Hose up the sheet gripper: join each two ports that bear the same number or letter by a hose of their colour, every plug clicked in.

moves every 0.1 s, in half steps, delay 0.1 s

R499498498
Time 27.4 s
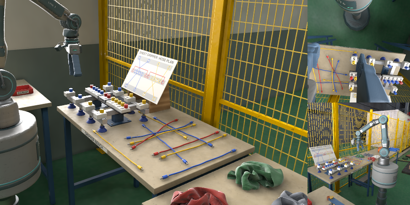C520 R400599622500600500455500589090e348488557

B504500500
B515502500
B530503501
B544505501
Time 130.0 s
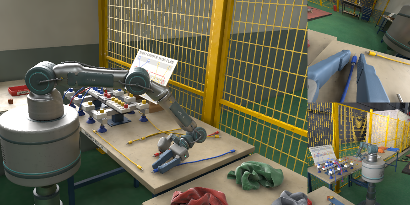C520 R503679543425541447442500582024e481588574

R496500495
R497498492500502500495
R496498491
hold
hold
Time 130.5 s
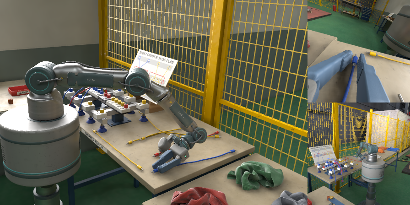C520 R504679542425541448443500582019e481589573

R494498499500500500481
hold
hold
hold
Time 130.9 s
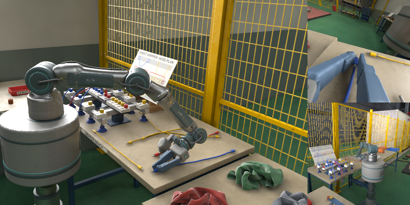C520 R503679541425541448443499582012e481589573

hold
R498490501
R500478503
R505460506
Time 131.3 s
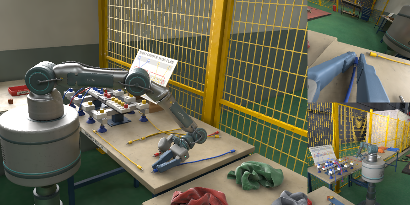C520 R503679541425540448443499582011e481589573

R507452510
R505462506
hold
hold
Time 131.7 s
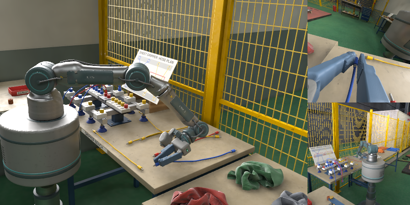C520 R505672543425541448443500582011e481583574

hold
hold
R495458506500498497500
R493416515502498496500
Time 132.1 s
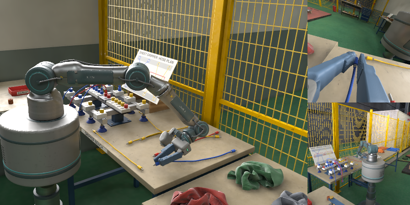C520 R505671542425540448443499582011e481583574

R491384536508498487500
R485380555513498483500
R481378570516494478500
R479382577519494474500
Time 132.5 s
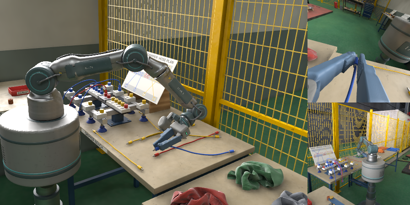C520 R504652548429548448441500581011e477559577

R477384581522492472500
R476386584523492471500
R475388585525490470500
R476390586528488470500
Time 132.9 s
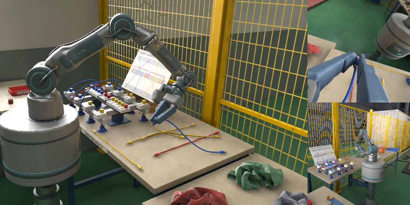C520 R500633562441565452437500577011e461528583

R475390589531484468500
R474390590532482469500
R469390591534480468500
R468392592535480470500
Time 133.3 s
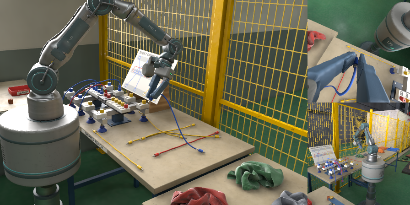C520 R495608581465586463428500569011e437506586

R465394592536476472500
R461394592536474474500
R453396593537470476500
R445400591536468479500
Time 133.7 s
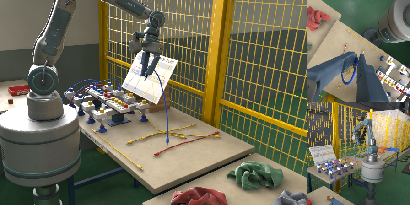C520 R489590597485596478419500558011e411492583

R430406585536464484500
R414414579533462488500
R397426572529460492500
R383438564524456495500
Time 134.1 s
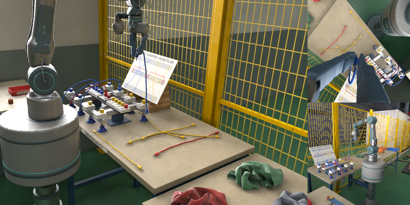C520 R477571614501600500408501538011e388487576

R377448559520454498500
R372454555520452500500
R368458553520450503500
R366462554521450505500
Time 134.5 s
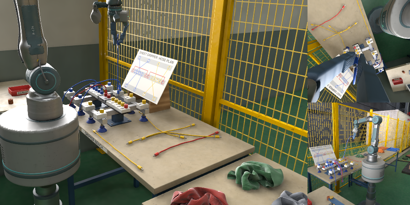C520 R450558628502598518400501505011e369488566

R366468557519450506500
R368476563516448508500
R375484573513446508500
R382492582512444506500
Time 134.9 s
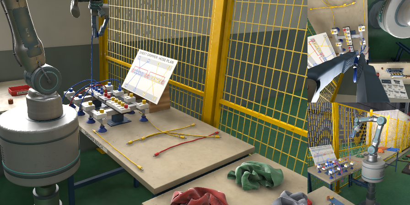C520 R424552639492596528404501471011e361490555

R387500593509448506500
R392506600506450505500
R398510605504456505500
R401514606504460505500
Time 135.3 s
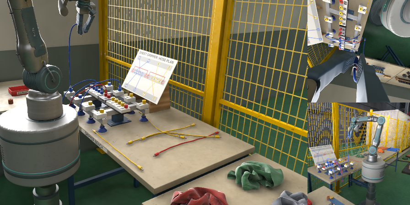C520 R401552656480594527421501439011e370489555

R404516606505464504500
R405516605507466500500
R418514598509468496500
R434512582513472493500
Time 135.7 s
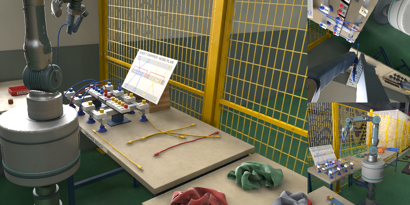C520 R382556677473594522439501421011e379487570

R462506550511482495500
R484500516
R497496500
hold
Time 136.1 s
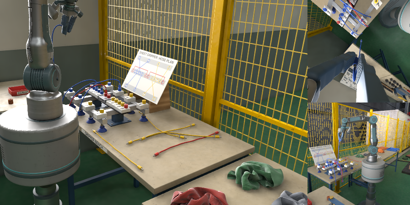C520 R373558689474593524451508413011e380487579

hold
hold
hold
R500496493
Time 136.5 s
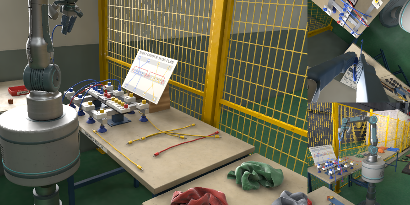C520 R373558689473593524450508414011e380487579

R501496492
hold
hold
hold
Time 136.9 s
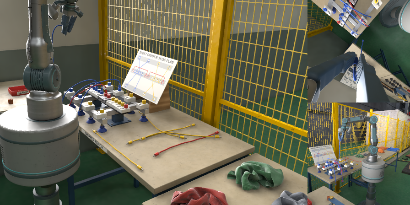C520 R374558688473593524450508414011e380487579

hold
hold
hold
hold
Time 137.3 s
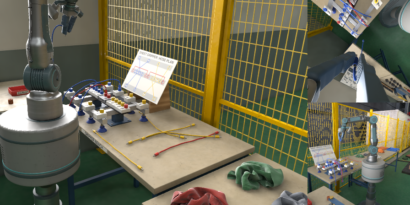C520 R374558688473593524450508414011e380487579

R499538486490500507500
R502580476479500515500
R519612482474500519500
R540612501476502518500
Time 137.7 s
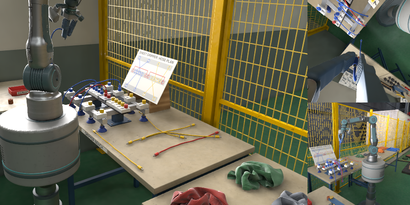C520 R374562687471593520450503413011e381487582

R566590537
R585560570500502503500
R591540592508502497500
R587536600511502495500
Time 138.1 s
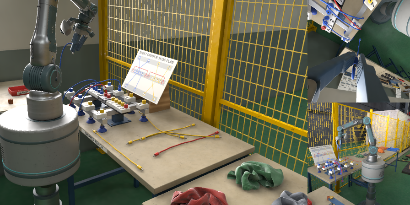C520 R385584693461592508450486414011e388491601

R580540608511504495500
R573544612511504495500
R569548613510502497500
R563552612
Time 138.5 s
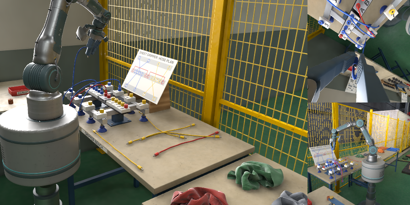C520 R402593715463592513449492415011e397501621

R556558612504498505500
R549564610501496509500
R544578602501494512500
R539592592501494509500
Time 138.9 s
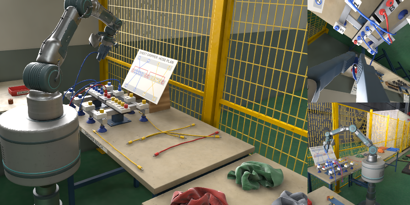C520 R412603735461591514450492414011e407520643

R533604580503498500500
R529610571507502493500
R522600555507504490500
R519584540506504488500
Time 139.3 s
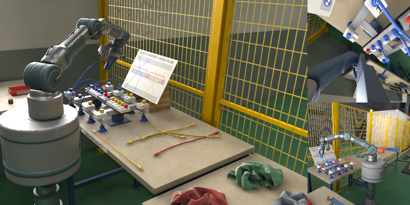C520 R421626755458590513453490412011e415548659

R513560525504504492500
R508540514
R504518505
hold
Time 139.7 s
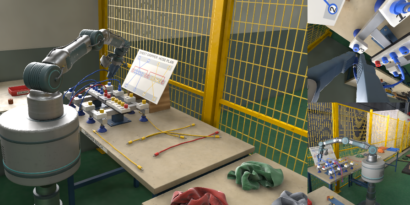C520 R424640761462591516451495413011e416561664

hold
hold
hold
hold
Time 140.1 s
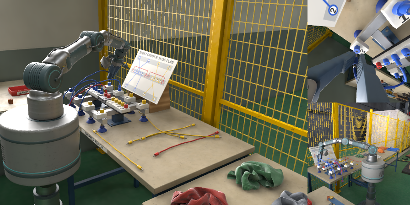C520 R425642762463591516451495413011e416562664

R498496494
R497494492
R498494494
hold
